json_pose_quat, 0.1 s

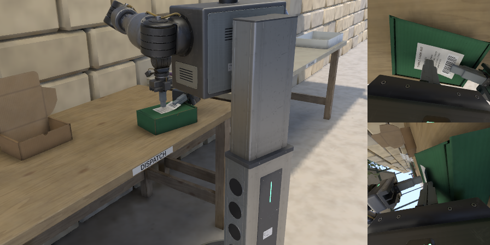R 486 -75 92, -3 94 -34, 1 -34 -94, 0. L 484 -3 105, 0 1 -100, 3 -100 -1, 0. Base. Camera -861 831 645, 76 -53 -37, -58 -81 -3
{"right": {"position": [0.486, -0.075, 0.092], "rotation": [0.574, -0.818, -0.010, 0.009], "gripper": 0.000}, "left": {"position": [0.484, -0.003, 0.105], "rotation": [0.003, -1.000, -0.013, 0.001], "gripper": 0.000}, "base": [0.000, 0.000, 0.000]}

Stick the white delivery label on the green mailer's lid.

{"right": {"position": [0.486, -0.076, 0.092], "rotation": [0.574, -0.819, -0.010, 0.009]}, "left": {"position": [0.484, -0.012, 0.090], "rotation": [0.001, -1.000, -0.013, 0.000]}}
